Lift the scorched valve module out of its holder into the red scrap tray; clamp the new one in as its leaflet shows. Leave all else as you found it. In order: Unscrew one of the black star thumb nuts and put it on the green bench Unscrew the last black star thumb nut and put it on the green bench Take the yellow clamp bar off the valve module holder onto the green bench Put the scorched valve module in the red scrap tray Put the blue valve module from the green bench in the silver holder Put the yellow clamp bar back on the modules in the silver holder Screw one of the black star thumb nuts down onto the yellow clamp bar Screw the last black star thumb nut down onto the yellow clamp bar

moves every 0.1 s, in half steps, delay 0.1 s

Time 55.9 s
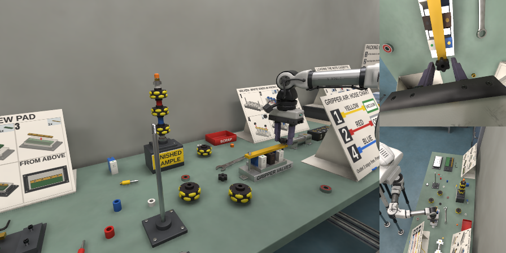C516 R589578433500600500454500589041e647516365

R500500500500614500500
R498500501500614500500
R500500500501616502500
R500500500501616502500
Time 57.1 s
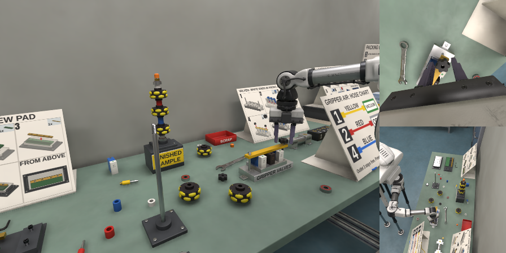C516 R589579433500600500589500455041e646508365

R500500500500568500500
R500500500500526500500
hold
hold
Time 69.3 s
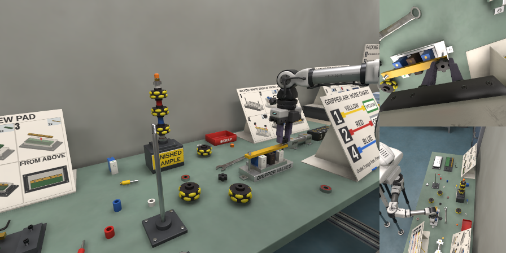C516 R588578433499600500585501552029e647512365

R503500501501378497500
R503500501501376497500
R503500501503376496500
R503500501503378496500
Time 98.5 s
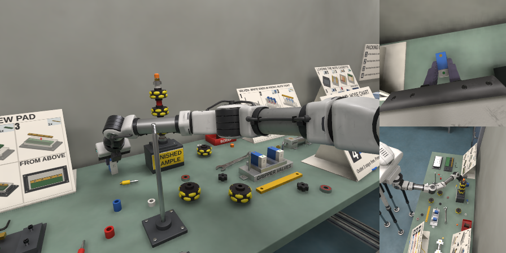C516 R420592435464575555583500555023e529540382

R504414498
R513400494
R526400490
R553420481
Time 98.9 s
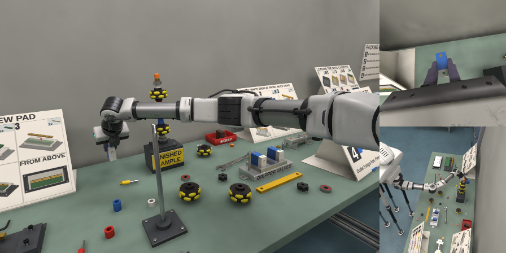C516 R421575435464575555583500555023e531532385

R578446469
R595472463
R603488461
R607498464
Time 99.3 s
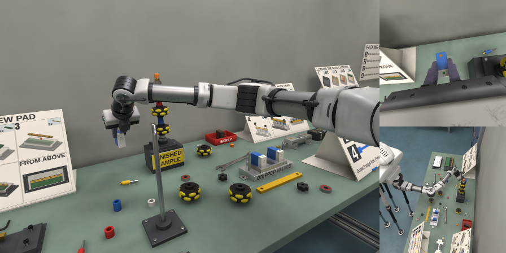C516 R436562429463575555583500555023e547528393

R607502468
R609502474499502498500
R609502478
R610502484499502498500
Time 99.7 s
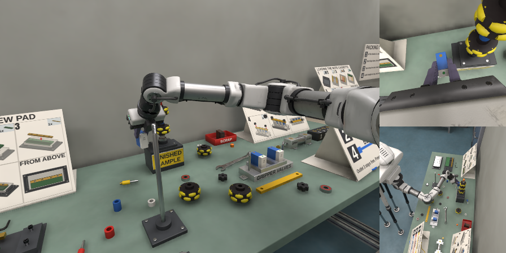C516 R458561423463575555584500555023e569529398

R612504488
R613504494499504498500
R612504497
R613504499
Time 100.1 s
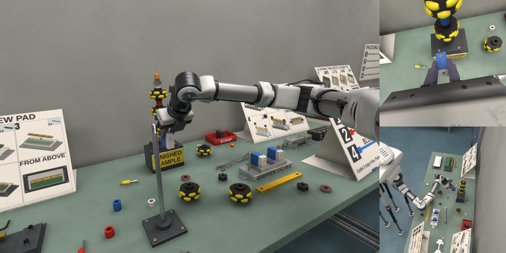C516 R485561420465575556585500553023e597532396

R613504503500504500500
R614504505
R612504506e606506449
R612504506497504499500e607506441
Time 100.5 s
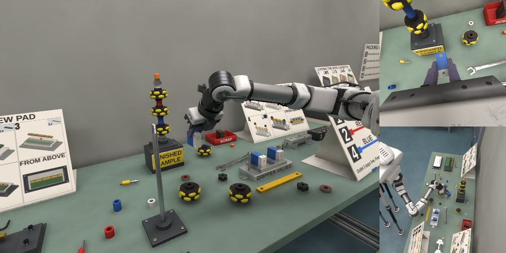C516 R505562421466575557586500552023e614534390

R612504506e601508433
R612504506500504500500
R612504506
R609502505500504500500
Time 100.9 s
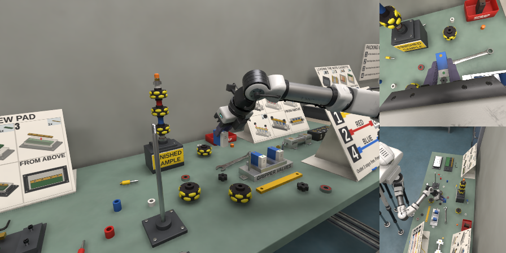C516 R529562422467575557587500550023e636536376

R609502505
R610502507
R609506505499502498500
R596520505499504498500
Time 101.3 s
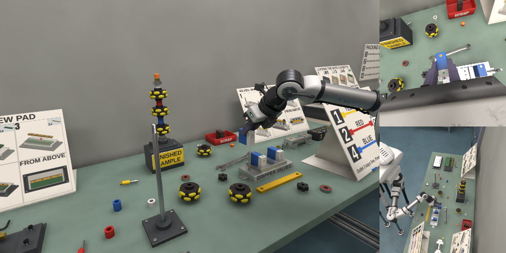C516 R552563423468575558587500548023e653539356

R576538505
R546562504
R521576501
R504566498
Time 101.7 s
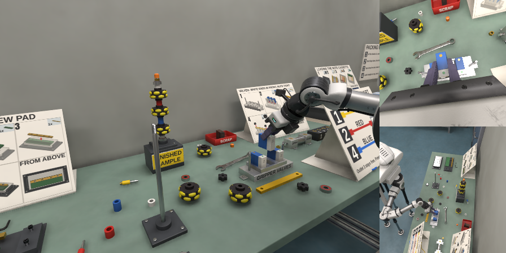C516 R569571424469575558588500547023e660545341

R500546500
R500524500
hold
hold
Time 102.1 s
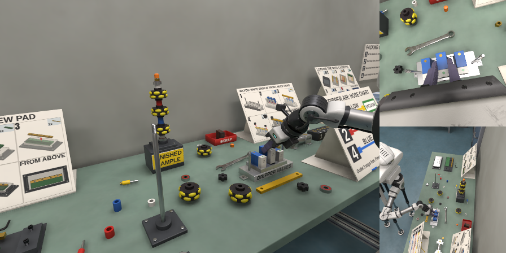C516 R569581424469575558588500547023e659551338

hold
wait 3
R499506498501502502500
R499516498
R500518500
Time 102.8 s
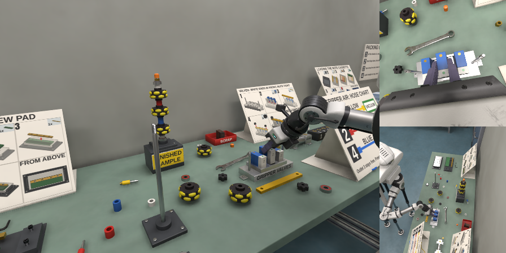C516 R569582424469575558589500547023e659551337

R500518500
hold
hold
hold
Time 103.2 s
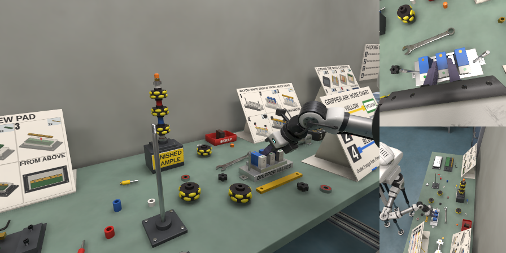C516 R569585424469575559589500546023e659554336

R502502499498500501514
R500502500498500501510
R500502500
hold
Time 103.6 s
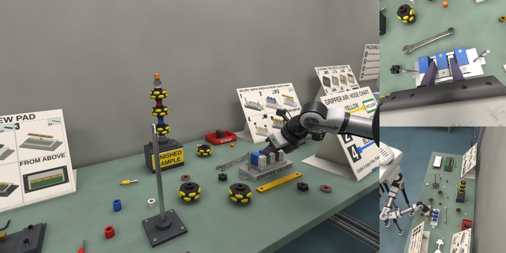C516 R569585424469575558589501546037e659554336

hold
hold
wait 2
R500484500
R499466498501498497500e507470510
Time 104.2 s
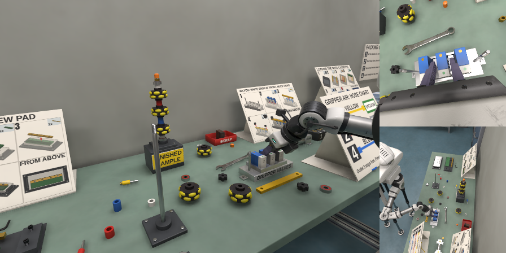C516 R569585424469575558589501546033e659554336

R499448494500492491500
R498440487497484484509
R494452474494466470500
R494474461492448455500
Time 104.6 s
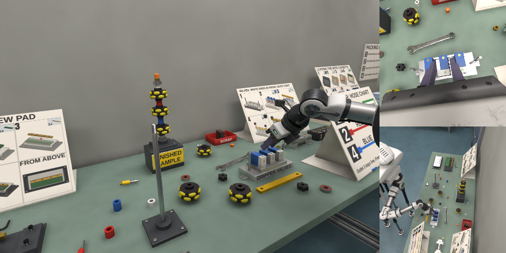C516 R569574422471578555584494554033e661539342

R494492456489438450500
R494500456487436451500
R493504454485434456500
R493504454483432460500e480446536
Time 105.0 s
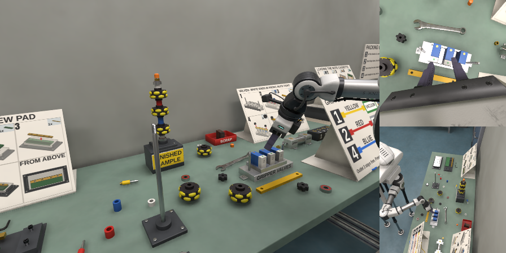C516 R568572414479589540552476582042e659524348

R496504455480430463500e474460539
R496504455478430468500
R493508454477428471500
R494514456477430476500
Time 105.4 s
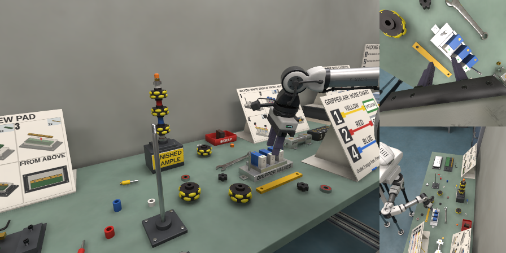C516 R567573405489598519499481598042e654514355

R496532464478442482500
R499548474483458488500
R498548487490478494500
R500538496
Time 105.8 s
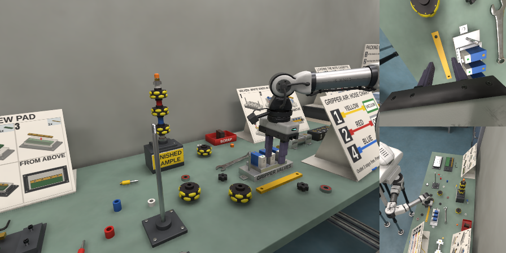C516 R566580397499600501456498590042e650513362

R500520500
R500506500501500502500
hold
hold
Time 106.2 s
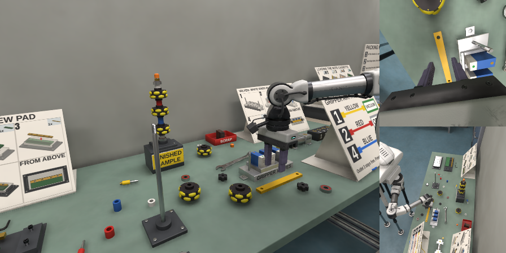C516 R566585396500600500453500588042e649515363

hold
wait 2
R503516501
R504536503
R506554504
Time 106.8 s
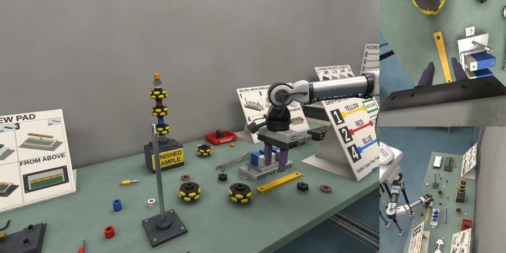C516 R566586396499600500453500588042e649516363

R506564504
R505558502
R503542501
R500522500
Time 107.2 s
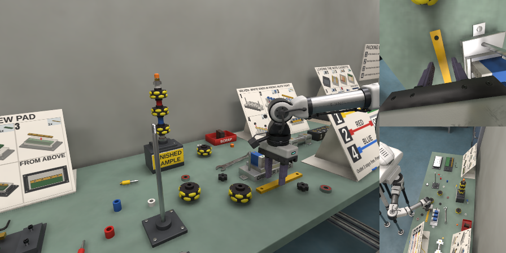C516 R567598397499600500453500588042e649522364

R500506500
hold
R500500500500502500460
R500500500500502500460
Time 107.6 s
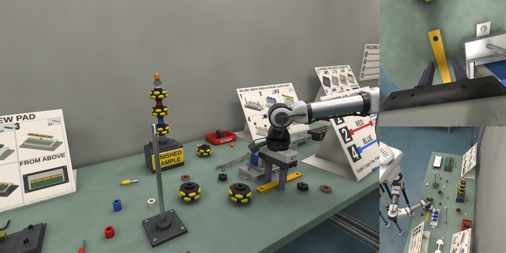C516 R567601397499600500453500588042e649523364

R500500500500500500460
R500500500500500500463
R500500500
hold
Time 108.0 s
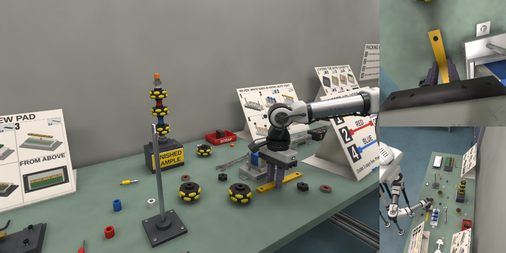C516 R567601397499600500454500589021e649523364

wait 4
R500486500
R500468500
R500446500e504476494
R500426500e505468491
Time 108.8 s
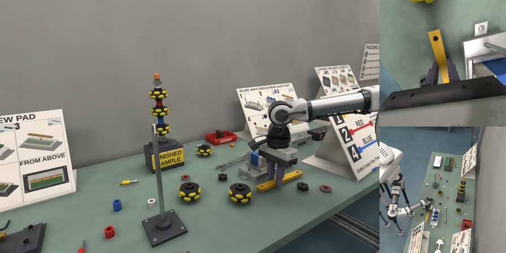C516 R567598397499600500454500589021e649522363

R500412500e501458493
R499406503e499450494
R497422517e491462504
R494444538499498498500
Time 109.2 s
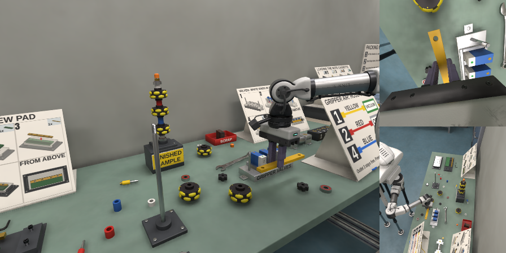C516 R567580397499600500454499589021e650513362

R490468567
R488488586
R488498586
R489502570503500501500
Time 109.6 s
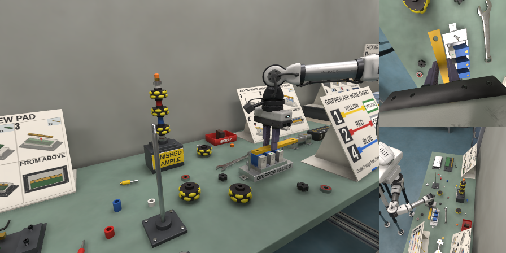C516 R565572410500600499453501588021e645510368

R494510543
R499516521
R500512509
hold
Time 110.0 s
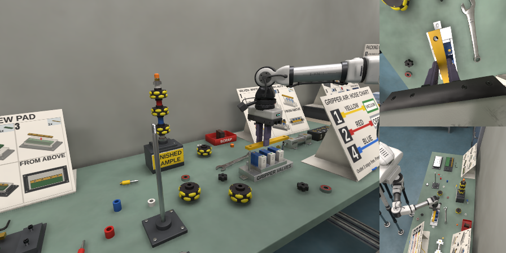C516 R564574420500600500453500588021e641512372

hold
hold
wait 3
R500508500
R500514500
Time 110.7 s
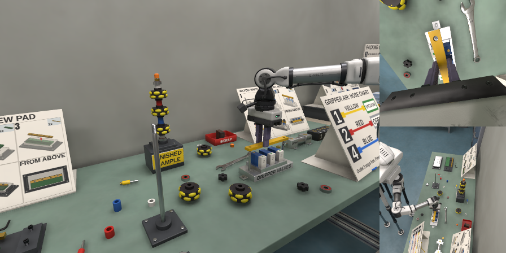C516 R564575420499600500453500588021e640512372

R500516500
R500516500498500501500
R499516498
R500516500
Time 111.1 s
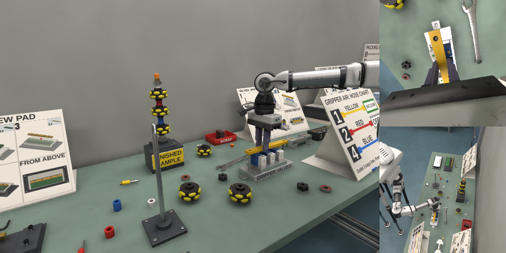C516 R564579420499600499453500588021e640514373

R500516500
R500514500
R500508500
hold
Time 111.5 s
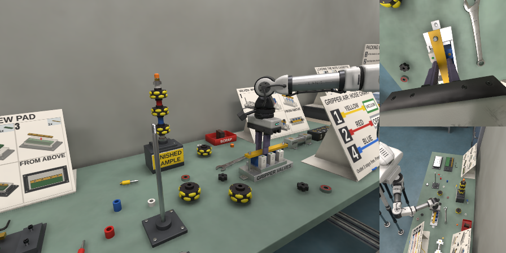C516 R564582420499600499453500589021e640515373

hold
R500500500498500501515
hold
hold
R500502500500500500500
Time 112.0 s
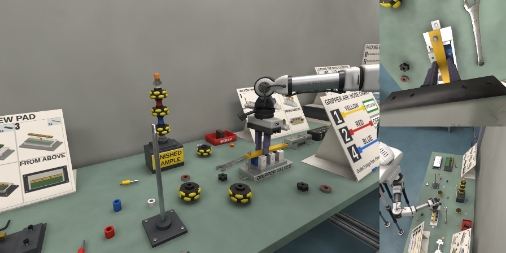C516 R564582420499600499453501588036e640515373

hold
hold
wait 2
R500484500
R499466498500500500508
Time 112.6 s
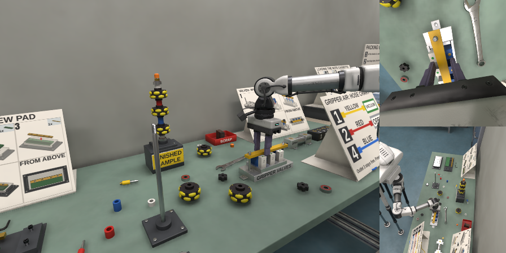C516 R564582420499600499453501589036e640516373

R496450497500496500500
R487446495500490500500
R461462488500474500500
R435484480500454500500
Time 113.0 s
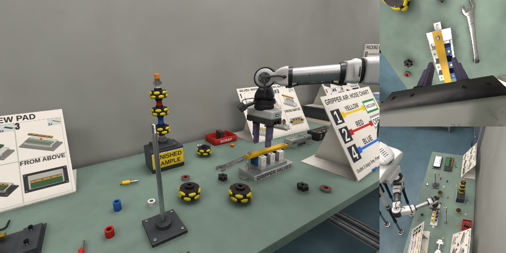C516 R562573420499600499451500587044e640511373

R414498473502440499500
R403500469502432499500
R398500469502428499500
R401506470500430500500
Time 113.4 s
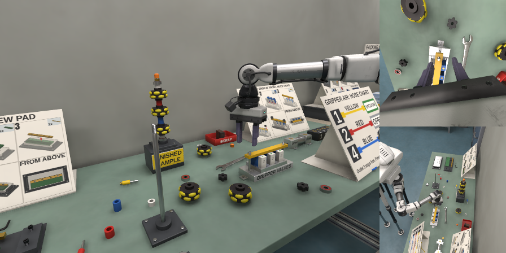C516 R546571414500600500420500560044e630510381

R416530474500440500500
R435556480500454500500
R463574489500474500500
R488578497
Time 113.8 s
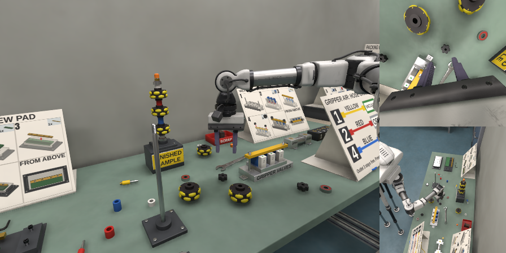C516 R528577409500600500402500520044e616514390

R500564500
R500544500501500502500
R500522500e500518500
Re500514500
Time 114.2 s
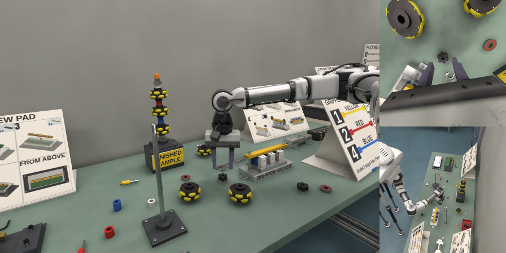C516 R526590408500600500401500516044e614521391

hold
hold
hold
hold
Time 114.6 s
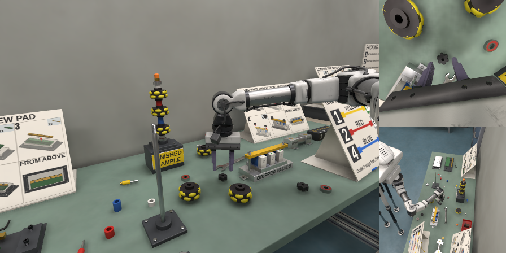C516 R526591408500600500401500516044e614522391

hold
R500508500
R500520500
R500530500500498500500
R498534501
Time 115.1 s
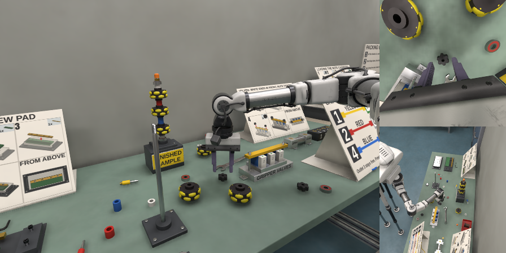C516 R526593408500600500401500516044e614523391

R500532500
R500524500
hold
hold
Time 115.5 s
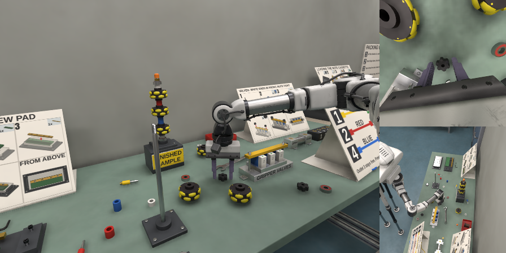C516 R526599408500600500401500515044e614526391

R500500500
R500500500500498500460
R500500500500498500460
R500500500500500500460
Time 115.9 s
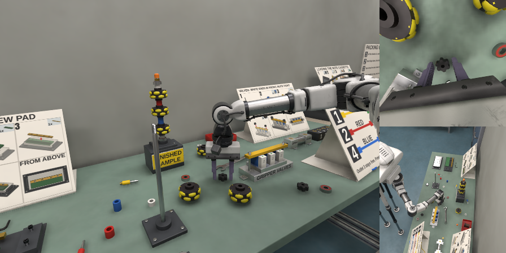C516 R526600408500600500401500514044e614526391

hold
hold
R500500500500500500470
hold
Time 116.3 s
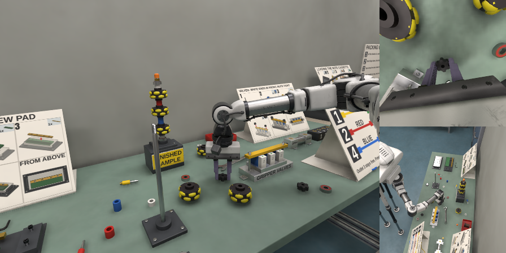C516 R526600408500600500401500515029e614526391

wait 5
R500484500
R500464500
R500438500
R501418497
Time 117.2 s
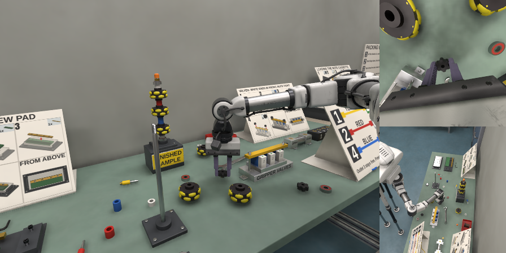C516 R526595408500600500401500515029e614524391

R502404499500498500500
R507404501500490500500
R529428506499462498500
R554456510499432498500
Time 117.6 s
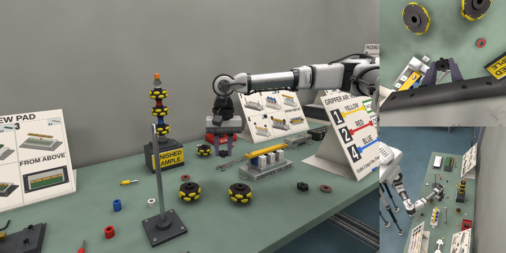C516 R527575408499600501400499509029e615515390

R569482513499412498500
R574496515500404500500e559516465
R574502515499404498500e559524465
R569502513499410498500
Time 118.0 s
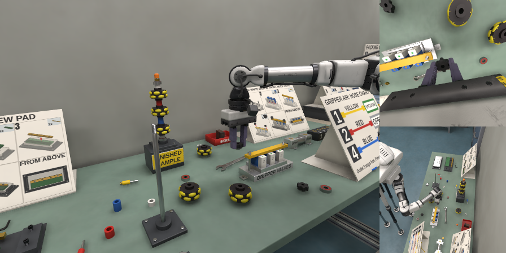C516 R542572411499600500415500447029e626514384

R546508509499436498500
R524518504500466500500
R508514503500486500500
R503506501
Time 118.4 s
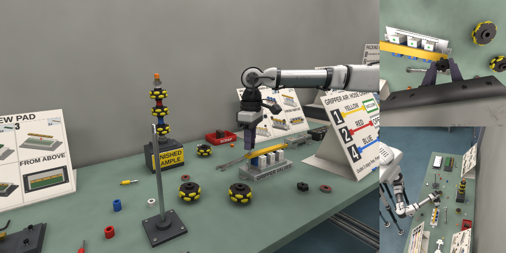C516 R550574413499600500442499419029e634518379

hold
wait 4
R500506500
R500514500
R500518500
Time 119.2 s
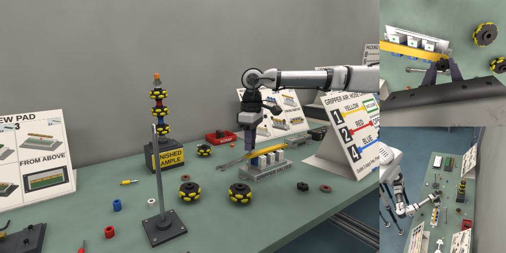C516 R551574413500600500443500418029e634518379

R500516500
hold
R499506498500500500500
hold
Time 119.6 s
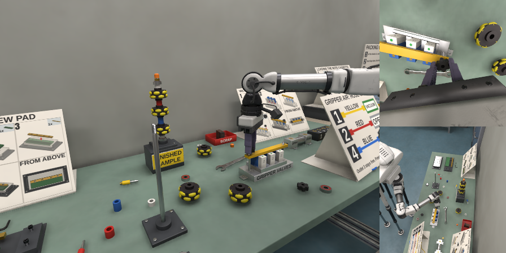C516 R551577413500600500442500418029e634519379

hold
R498506501500550500500
R498506501500600500500
R498506501501622502500
R500506500501622502500
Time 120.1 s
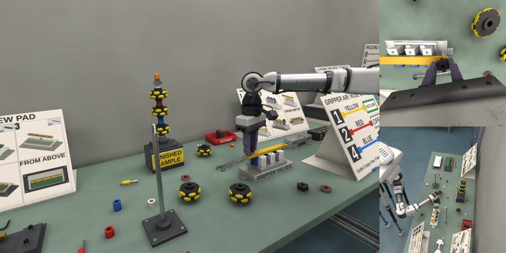C516 R551577413500600500418500442029e634519379

R500506500501624502500
R500506500501624502500
R500506500501624502500e502504499
R500506500501624502500
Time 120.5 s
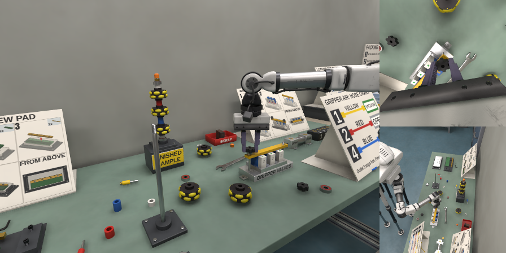C516 R551577413500600500404500527029e634516379

R500506500501624502500
R502506499501624502500
R502506499501624502500
R502506499501624502500
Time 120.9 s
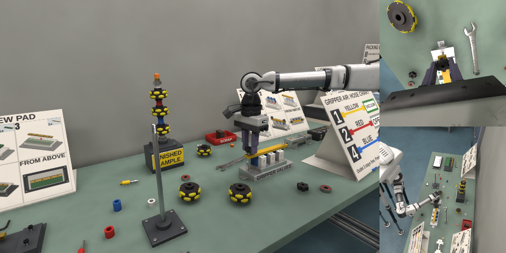C516 R550577413500600500461500592029e634516379

R502506499501624502500
R502506499501624502500
R501506497500624500500
R503506496500624500500
